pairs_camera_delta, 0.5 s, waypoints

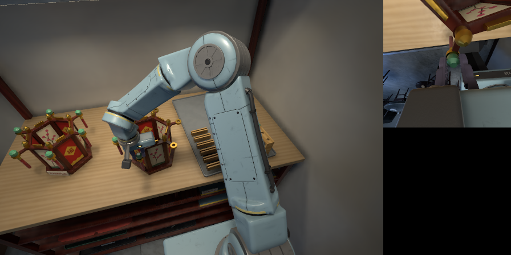R -203 102 669, 0 69 72, 94 -24 23, 21. Base. Camera 748, 0 -69 -72

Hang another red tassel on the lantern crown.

position x=+0 y=+0 z=+0 grip=+15 | base forward=+0 left=+0 turn_left=+0.0
